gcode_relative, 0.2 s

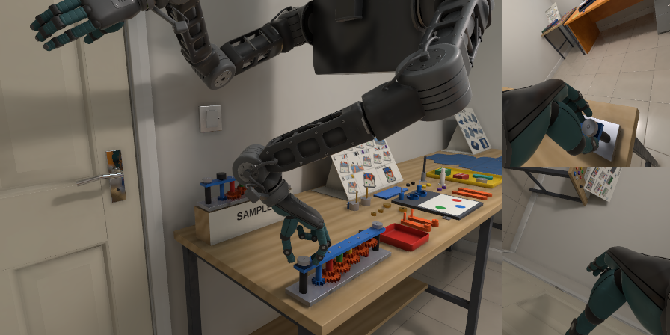R 744 -135 534, 53 -72 -44, 75 64 -15, 96, tips 15 -12 123, 21 106 124, 4 106 125, -13 107 122. L 412 130 95, 0 -1 -100, 72 -69 1, 34, tips 15 -22 125, 24 -71 125, 6 -71 125, -10 -40 65. Base. Camera 923 579 451, -62 -75 -23, -77 64 -2

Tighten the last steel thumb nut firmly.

T2 G91 G1 X-0.3 Y0.2 Z0.7 A0.0 B0.0 C8.7 S33.9
